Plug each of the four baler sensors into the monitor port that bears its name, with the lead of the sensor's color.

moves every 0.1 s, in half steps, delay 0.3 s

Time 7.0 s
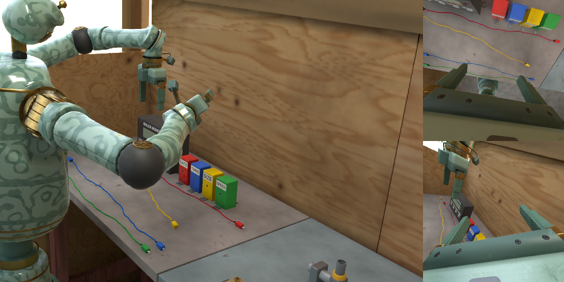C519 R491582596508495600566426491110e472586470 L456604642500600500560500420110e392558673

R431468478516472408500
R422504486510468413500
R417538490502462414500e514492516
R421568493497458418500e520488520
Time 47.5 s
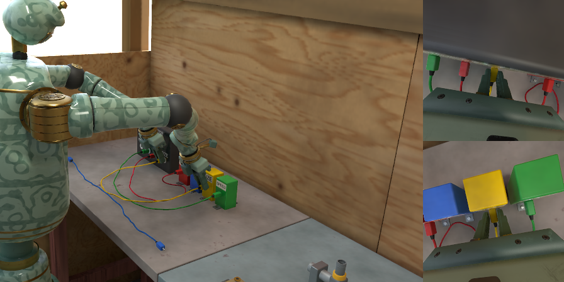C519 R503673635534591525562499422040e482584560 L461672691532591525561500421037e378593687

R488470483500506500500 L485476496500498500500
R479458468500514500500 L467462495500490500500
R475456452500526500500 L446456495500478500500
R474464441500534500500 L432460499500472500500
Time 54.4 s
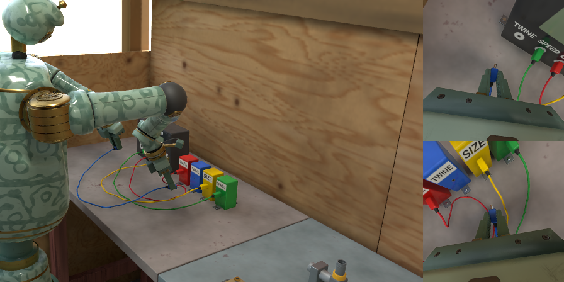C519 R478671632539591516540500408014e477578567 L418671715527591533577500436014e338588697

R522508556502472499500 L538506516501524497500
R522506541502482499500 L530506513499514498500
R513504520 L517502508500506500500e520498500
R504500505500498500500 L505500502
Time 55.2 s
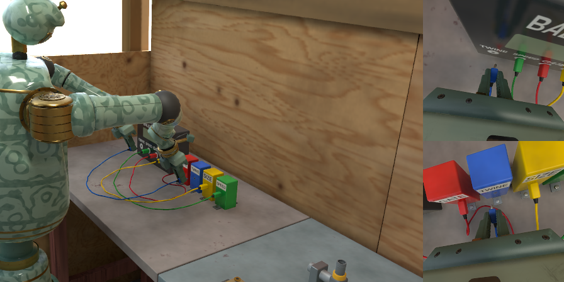C519 R484673648534590526562500421014e473585572 L429672719533591526562500421014e347589696

R516500497 L501498513500502500500
R529498496499500498500 L505496526
R529498501 L511498526
R522498506 L513498520
R517498510 L514498516
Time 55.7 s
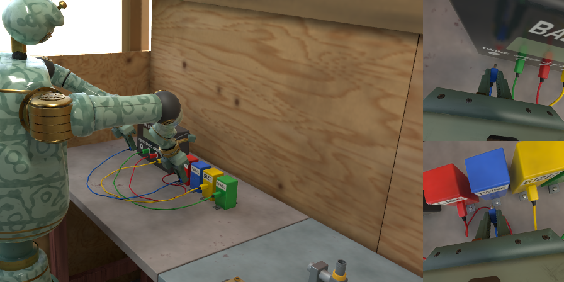C519 R487673647534590526561500421014e474585571 L430672722534591526561500421014e348590696

R513498510 L514498511
R513500510 L513500510
R518500512 L516498512
R522500516 L520500515
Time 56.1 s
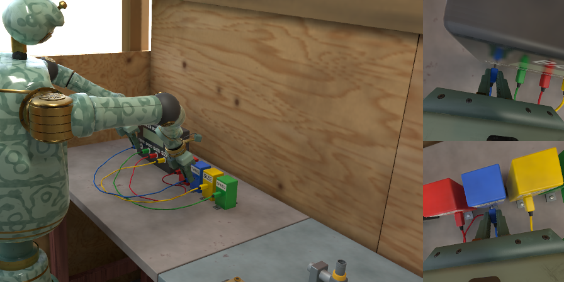C519 R490673649534591525561499421014e473587572 L432672725533591525561500421014e351590696

R525500517501500497500 L523500518
L521500519
hold
hold
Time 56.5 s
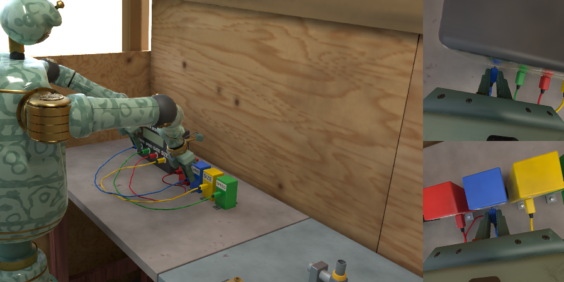C519 R492673650533591524561499421014e472589573 L434672726532591525561500421014e354591695

hold
R513500510 L511500510
R509500505 L507500506
R503500503 L503500501
R500500500 L499500498
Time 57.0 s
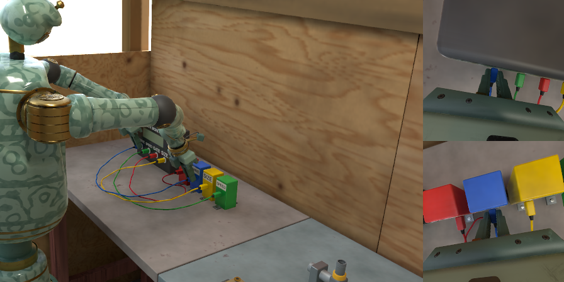C519 R492673650533591525561499421014e472589573 L434672726532591525561500421014e354591695

R499500498 L497500499
hold
L499498498
hold
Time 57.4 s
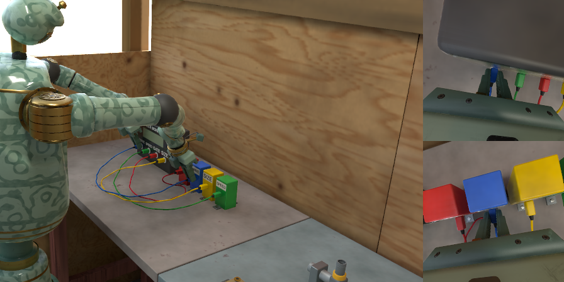C519 R492673650534591525561499421014e473587572 L434672726534591526561500421014e352591696

R499500498500500500526 L499498498500500500526
hold
R499500498
hold
R499498498 L497498499
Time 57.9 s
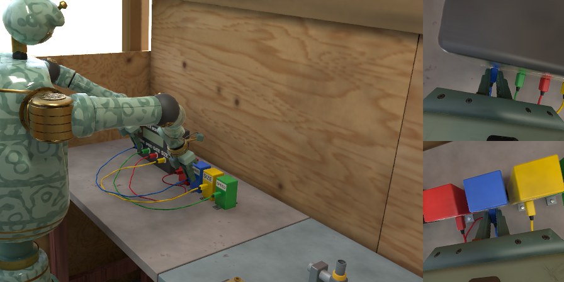C519 R492673650534590526562499421040e473587572 L434672726534590526561500421040e352591696

R493484494 L493484494
R486468489 L486468489
R480454485 L479456483
R474448481 L474448481e462468503
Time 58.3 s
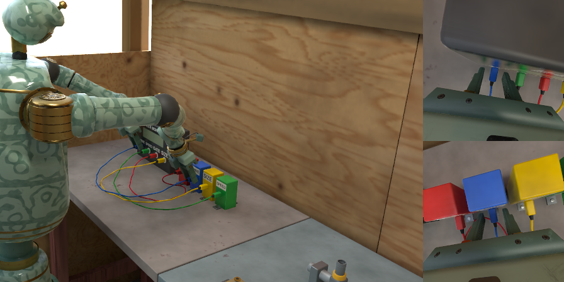C519 R491671649534590526562499421040e473586572 L433670726534590526561500421040e351590696

R468442477 L470442476e460464502
R464438472 L466438471
R460434468e512446473 L460436468
R457432467 L457434467
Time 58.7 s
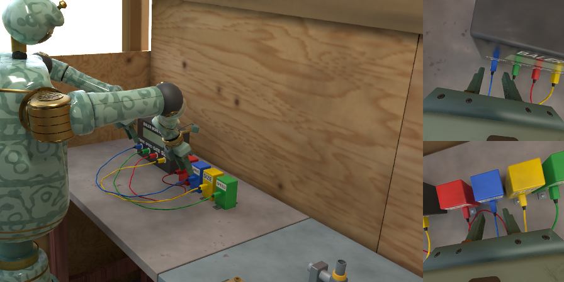C519 R486661646534590526562499421040e476576568 L428660722534590526561500421040e343584697

R463444470 L463444470
R473462479 L473460479
R487482490 L487482490499500503500
R497494497 L497494497
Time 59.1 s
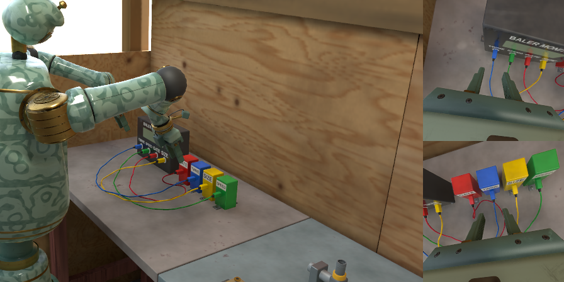C519 R478648639535590526562499421040e477564563 L419647715534590526561500421040e331579696

hold
hold
L499500498
hold
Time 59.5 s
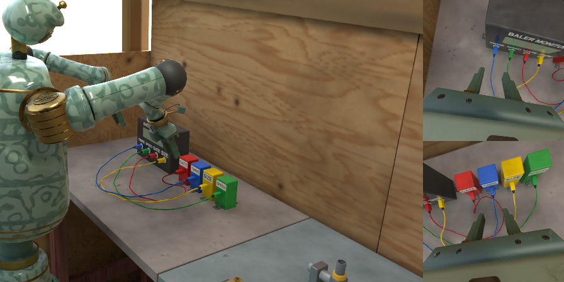C519 R476646638534590525561499421040e477562562 L418645714533591526561500421040e329578696

hold
hold
hold
hold
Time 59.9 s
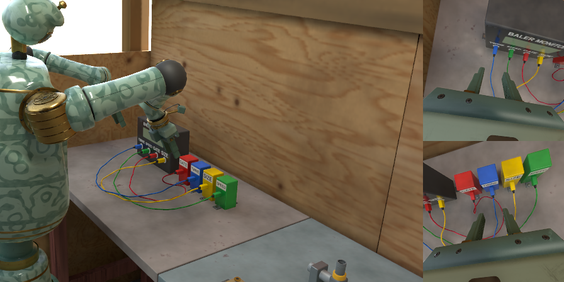C519 R476646638534590525561499421040e477562562 L418645714533591526561500421040e329578696

hold
hold
hold
hold
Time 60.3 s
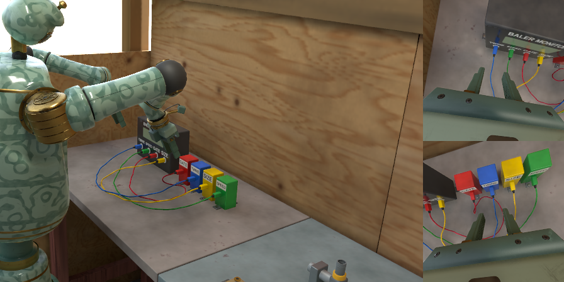C519 R476646638534590525561499421040e477562562 L418645714533591526561500421040e329578696

hold
hold
hold
hold
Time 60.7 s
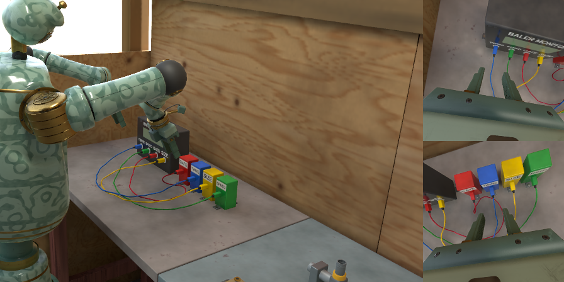C519 R476646638534590525561499421040e477562562 L418645714533591526561500421040e329578696

done
